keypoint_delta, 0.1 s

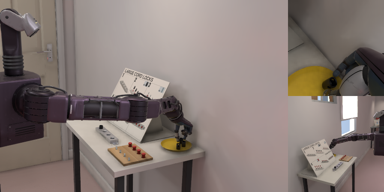R 179 556 1382, 0 100 0, 78 0 63, 16, tips 13 19 105, 13 59 105, 5 36 62, -8 34 55, -18 33 50. Base. Camera 583, 1 25 97, 100 -2 0

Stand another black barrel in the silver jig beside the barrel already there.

R500500500503500503496500498t500503500i500498500m500500499r500500499l500500500 B500500500
